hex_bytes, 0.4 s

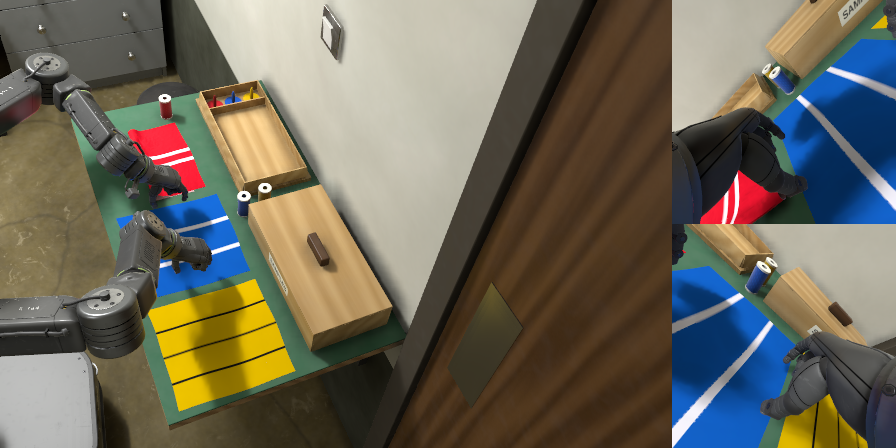R -177 1291 889, 0 100 0, 92 0 40, 39, tips 13 4 105, 12 74 106, 5 36 62, -8 33 55, -17 33 50. L -257 1293 1072, 0 100 0, -91 0 -41, 39, tips 13 -4 104, 13 -74 106, 5 -37 63, -8 -34 55, -18 -33 50. Base. Camera 1335, 9 78 62, 99 -11 0

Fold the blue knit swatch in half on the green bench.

7EC7FB7FF8008008008578008008008008008008008008008008008008008008008148057FA800800800843800800800800800800800800800800800800800800800800800800
